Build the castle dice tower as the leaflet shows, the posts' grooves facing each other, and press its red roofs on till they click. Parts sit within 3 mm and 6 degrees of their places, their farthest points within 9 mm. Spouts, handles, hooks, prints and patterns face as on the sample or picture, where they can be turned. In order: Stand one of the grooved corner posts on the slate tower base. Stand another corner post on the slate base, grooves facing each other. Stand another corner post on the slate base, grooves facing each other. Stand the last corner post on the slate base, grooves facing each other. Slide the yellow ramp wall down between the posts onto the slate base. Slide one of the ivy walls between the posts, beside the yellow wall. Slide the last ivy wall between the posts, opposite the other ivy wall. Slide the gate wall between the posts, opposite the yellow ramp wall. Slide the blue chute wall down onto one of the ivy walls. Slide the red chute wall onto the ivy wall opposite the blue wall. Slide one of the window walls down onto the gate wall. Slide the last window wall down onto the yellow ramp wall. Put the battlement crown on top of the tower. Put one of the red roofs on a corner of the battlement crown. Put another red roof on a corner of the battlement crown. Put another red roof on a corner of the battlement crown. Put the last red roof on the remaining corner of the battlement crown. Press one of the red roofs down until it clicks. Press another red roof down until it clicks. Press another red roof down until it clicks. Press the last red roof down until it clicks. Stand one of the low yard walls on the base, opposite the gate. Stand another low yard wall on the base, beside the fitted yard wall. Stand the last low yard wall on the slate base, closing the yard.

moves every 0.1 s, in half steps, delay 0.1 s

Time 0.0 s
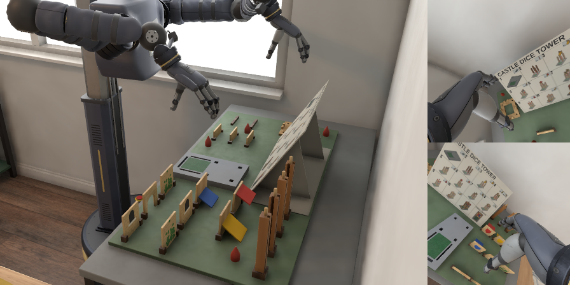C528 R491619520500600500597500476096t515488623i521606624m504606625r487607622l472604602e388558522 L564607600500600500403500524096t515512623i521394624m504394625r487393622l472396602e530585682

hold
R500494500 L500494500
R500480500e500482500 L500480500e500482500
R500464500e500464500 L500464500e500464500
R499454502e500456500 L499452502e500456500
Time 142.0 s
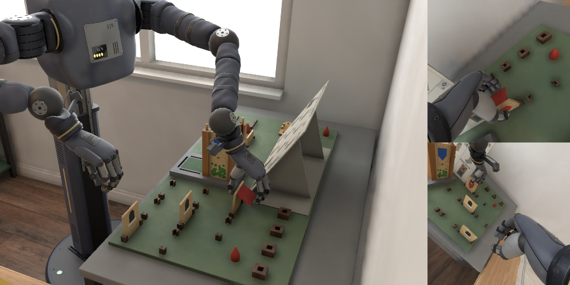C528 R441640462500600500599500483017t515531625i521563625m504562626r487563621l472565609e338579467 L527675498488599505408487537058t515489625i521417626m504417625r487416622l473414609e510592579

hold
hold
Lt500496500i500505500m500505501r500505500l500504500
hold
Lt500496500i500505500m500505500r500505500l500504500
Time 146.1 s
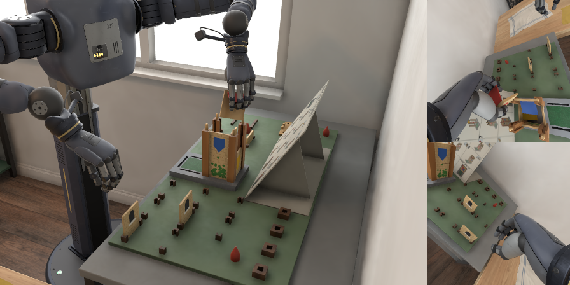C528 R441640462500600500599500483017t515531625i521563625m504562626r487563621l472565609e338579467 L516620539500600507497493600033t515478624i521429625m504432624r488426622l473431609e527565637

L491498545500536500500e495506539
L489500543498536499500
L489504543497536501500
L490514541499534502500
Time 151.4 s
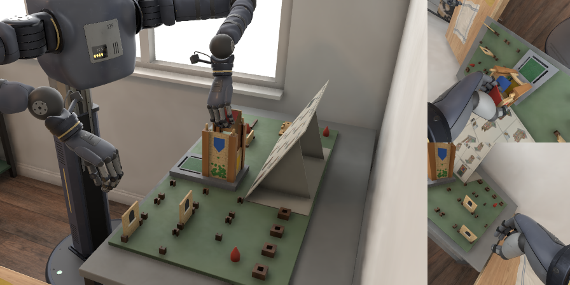C528 R441640462500600500599500483017t515531625i521563625m504562626r487563621l472565609e338579467 L513645554536591520541465584033t515478624i521429625m504432624r488426622l473431609e528572637

L500534500
L498524499
L500520500
L500516500499500502500t500492499i500505499r500503499l501501500
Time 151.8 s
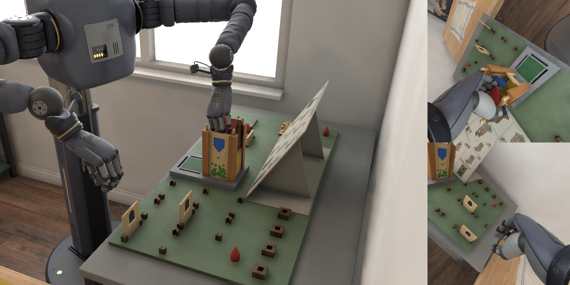C528 R441640462500600500599500483017t515531625i521563625m504562626r487563621l472565609e338579467 L513651553537591520541465584033t515478624i521429625m504432624r488426622l473431609e528575636

L502508501496500505500t500497500i500502500r500501500e499500504
L502500501495498509500t500501500i500499500m500499500r500499500l500499500
L503496499493494514500t500502500i500498500m500497500r500498500l500497500
L503494499489492520500t500499500i500501500m500499500r500500499l500499500
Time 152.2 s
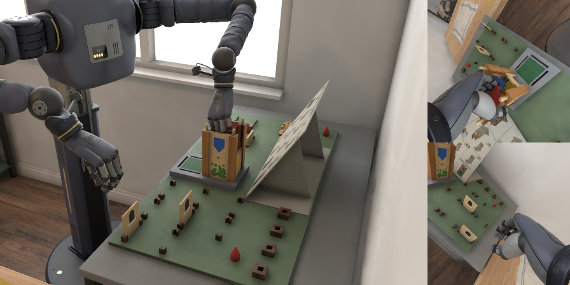C528 R440640462500600500599500483017t515531625i521563625m504562626r487563621l472565609e338579467 L513652553528595517542472587038t515481624i522427625m504431624r488424622l473429609e528576638

L503492499488490523500t500500499i500499500m500499500r500499500l500498500
L501492498486490527500t500503500i500496500m500496500r500496500l500496500
L503494497484490528500t500508500i500491500m500489500r500491500l499489500
L507498498485488526500t500509500m500487500r500493500l500488499
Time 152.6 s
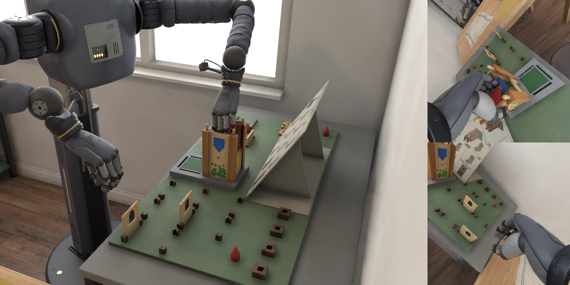C528 R441640462500600500599500483017t515531625i521563625m504562626r487563621l472565609e338579467 L513651552507599507538491592050t515486624i522420625m504423625r488418622l473421610e527579645

L506498500492492516500t500505500i499496500m500492500r500498500l500492499
L502500501498498506500t500500501m500498500l500497500
Lt500498500
Lt500498500m500501501
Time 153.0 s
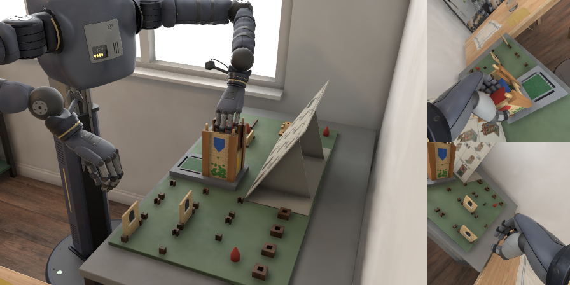C528 R441640462500600500599500483017t515531625i521563625m504562626r487563621l472565609e338579467 L513651552502600505537495593055t515488624i521418625m504418625r488418622l473416609e526581647

R499502502 L500496500
R506508508500502500500 L500484500
R511520517500504500500 L499468502
R519536530500504500500 L501448503e499476510
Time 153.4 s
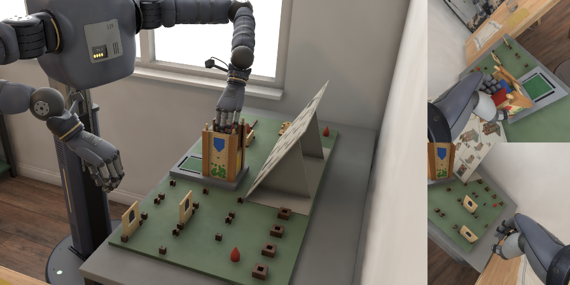C528 R442643464500600500598500481017t515531625i521563625m504562626r487563621l472565609e339580467 L513646552502600505537494593054t515488624i521418625m504419626r488418622l473416609e526579648

R526548541500506500500 L504436508500498500500e496468518
R532558547500508500500 L510446533500488500500
R534562550500510500500 L520464564499476502500t500496500i500504500m500505500r500504500l500503500
R528558548500508500500 L531486583497468501500t500495500i500505500r500505500l500504500
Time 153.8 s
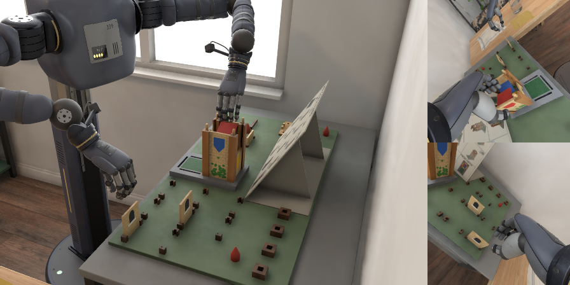C528 R449656474500600501597500476017t515531625i521563625m504562626r487563621l472565609e349584463 L516635562501600504524495597050t515486624i521420625m504421626r488420622l473418609e523575658

R522550539498506499500e544522490 L535504588498466499500t500495500i500505500m500506500r500505500l500504500
R515538524 L538514585500464500500t499500500i500501500m500501500r500504500l500504500
R508526509500502500500 L540518579499464502500t500496500i500502500m500502500
R502514501 L542520576499466502500t500498500i500502500
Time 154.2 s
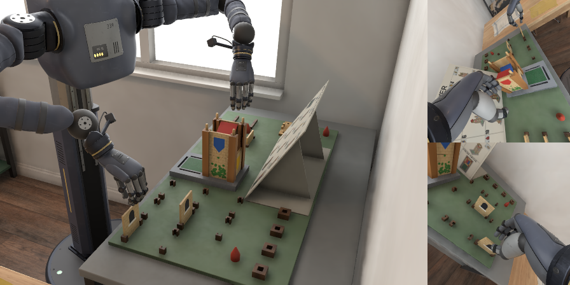C528 R452664479500600500596500473017t515531625i521563625m504562626r487563621l472565609e356588462 L524638579500600503500497600044t515483624i521423625m504424626r488425622l473422609e512577678

L546520575498466499500t500497500
L551520573498464499500t500492499i500505499m500503499
L555520568500464500500t500499500i500501500m500500499
L560518561501464498500t500502500m500499500
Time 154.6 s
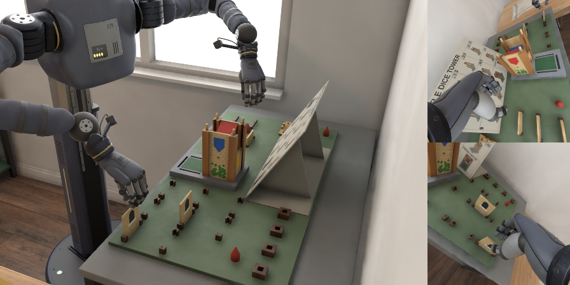C528 R452664479500600500596500473017t515531625i521563625m504562626r487563621l472565609e356589462 L535642595499600502473498596035t515477624i521428625m504427625r488425622l473423609e501579689

L561518557499464497500
L565518552498464499500
L566520548500466500500
L572520544501466498500
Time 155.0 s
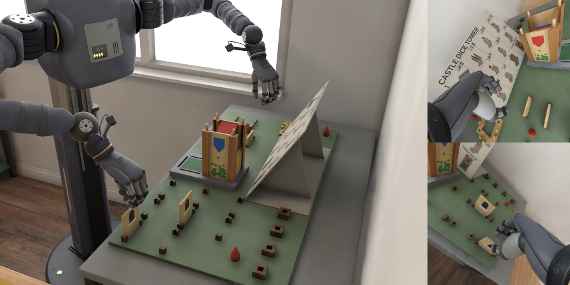C528 R452664479500600500596500473017t515531625i521563625m504562626r487563621l472565609e356589462 L551647608499600501445499584040t515481624i521426625m504425625r488425622l473423609e497579693

L575518541499464497500
L579518536499464497500
L582520532499464497500
L584530527499464497500
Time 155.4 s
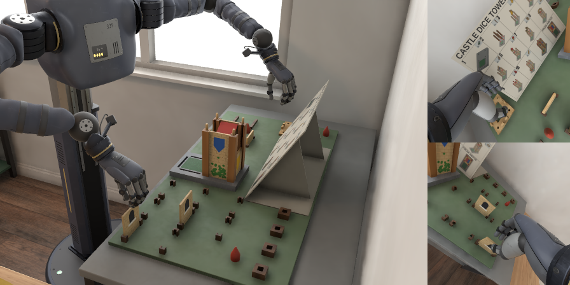C528 R452664479500600500596500473017t515531625i521563625m504562626r487563621l472565609e356589462 L569652616500600499424501565040t515481624i521426625m504425625r488425622l473423609e500579691

L585538523499466497500
L583552518501468498500
Re500502500 L578562512501470498500e549506445
L571562508501474498500
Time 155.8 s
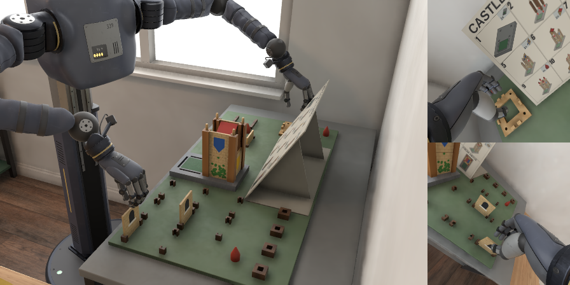C528 R452664479500600500596500473017t515531625i521563625m504562626r487563621l472565609e356589462 L584663620501600499412501548040t515481624i521426625m504425625r488425622l473423609e509581681

L563552507499478497500
L542542506501484498500
L527524503501490498500
L512510502
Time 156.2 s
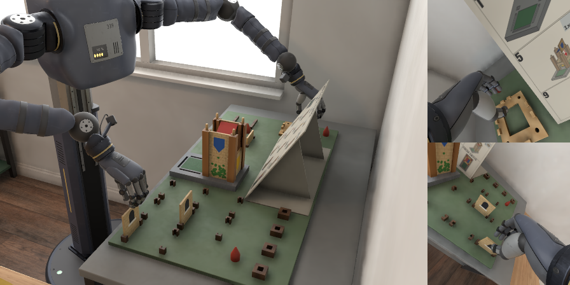C528 R452664479500600500596500473017t515531625i521563625m504562626r487563621l472565609e356589462 L595671621502600499407502536040t515481624i521426625m504425625r488425622l473423609e516583672

hold
hold
hold
hold
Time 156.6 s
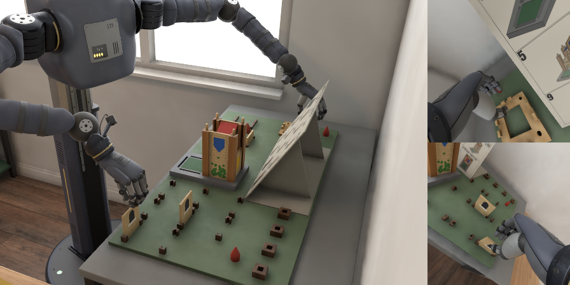C528 R452664479500600500596500473017t515531625i521563625m504562626r487563621l472565609e356589462 L595672621502600499407502536040t515481624i521426625m504425625r488425622l473423609e516583671

R500514500
R499526502
R499528502
R500524500
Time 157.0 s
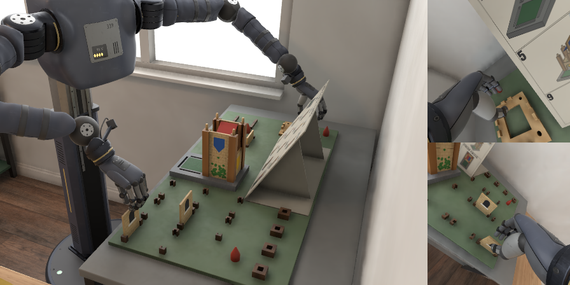C528 R452668479500600500596500473017t515531625i521563625m504562626r487563621l472565609e357591462 L595672621502600499407502536040t515481624i521426625m504425625r488425622l473423609e516583671

R498514499
hold
R500500500
Rt500507500i500496500m500495500r500496500l500495500
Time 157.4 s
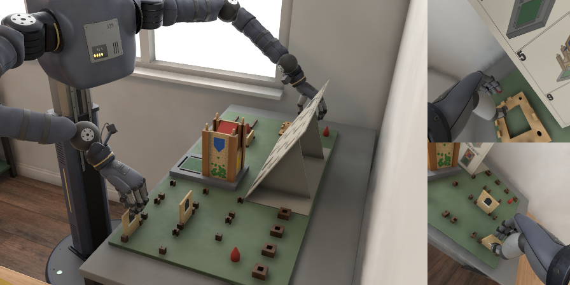C528 R452670479500600500596500473017t515531625i521563625m504562626r487563621l472565609e357592462 L595672621502600499407502536040t515481624i521426625m504425625r488425622l473423609e516583671

Ri500495500r500495500l500494500
Rt500507500i500495500m500494500r500495500l500494500
Rt500506500i500495500m500494500r500495500l500494500
Rt500506500i500495500m500494500r500495500l500494500
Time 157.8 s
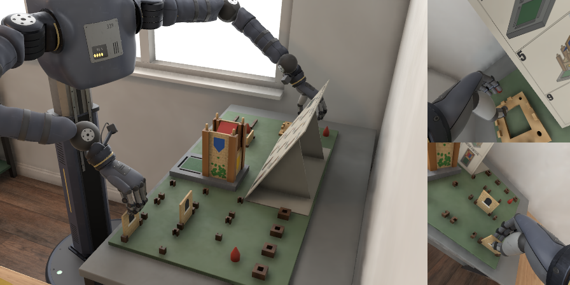C528 R452670479500600500596500473004t515538625i521557626m504556626r487557622l472557609e357592462 L595672621502600499407502536040t515481624i521426625m504425625r488425622l473423609e516583671

Rt500504499i500499500m500499499r500493500
Rt501510496i499497498m500499498
Rt501515494i499495497m500497497
Rt502517493i499493497m500496498r501497499
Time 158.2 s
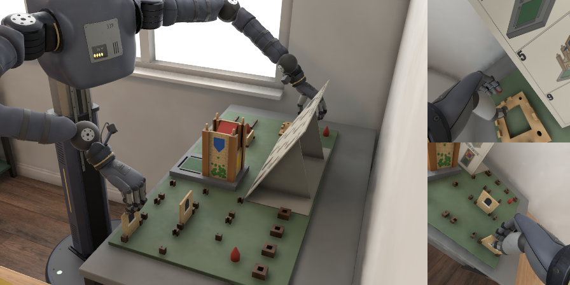C528 R452670479500600500596500473002t515539625i521557625m504555625r487553622l472553609e357592462 L595672621502600499407502536040t515481624i521426625m504425625r488425622l473423609e516583671

Rr501496498
Rt501515494
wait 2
R500482500
R500464500
